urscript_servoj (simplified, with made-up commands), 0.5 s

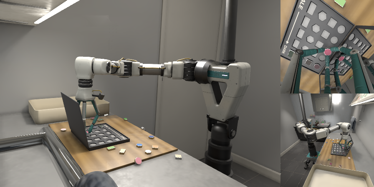R joints 94 44 -84 93 89 -94 47, 660 -249 885, 0 1 -100, 100 4 0, 22, tips 0 -16 199, 16 9 199, -14 9 199. Torso joints 273. Base. Camera 968 600 1228, -57 -81 -18, -82 57 4
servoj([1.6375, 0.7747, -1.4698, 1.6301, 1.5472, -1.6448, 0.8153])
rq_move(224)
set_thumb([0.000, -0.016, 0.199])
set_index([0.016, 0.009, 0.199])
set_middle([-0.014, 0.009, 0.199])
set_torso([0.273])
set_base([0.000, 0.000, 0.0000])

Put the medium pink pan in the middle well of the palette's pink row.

servoj([1.6229, 0.7737, -1.4728, 1.6283, 1.5368, -1.6294, 0.8136])
rq_move(245)
set_thumb([0.000, -0.009, 0.197])
set_index([0.008, 0.003, 0.196])
set_middle([-0.005, 0.005, 0.196])
set_base([0.000, 0.000, 0.0002])
